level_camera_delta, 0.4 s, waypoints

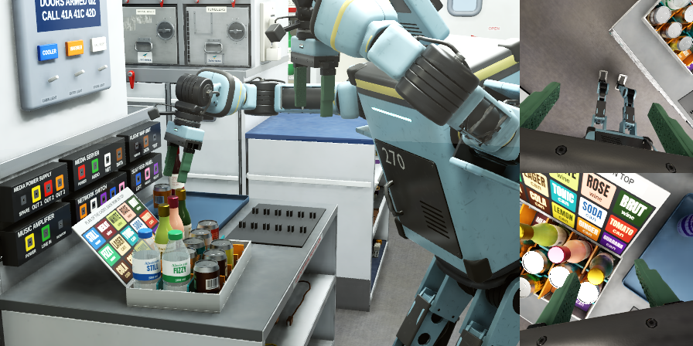R -206 430 1690, -24 96 -15, -53 0 85, 68. L 96 204 1308, 0 100 0, -33 0 94, 110. Base. Camera 639, 0 25 97, 100 0 0

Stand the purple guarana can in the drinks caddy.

R405535604495537510500 L500500501 B500500500
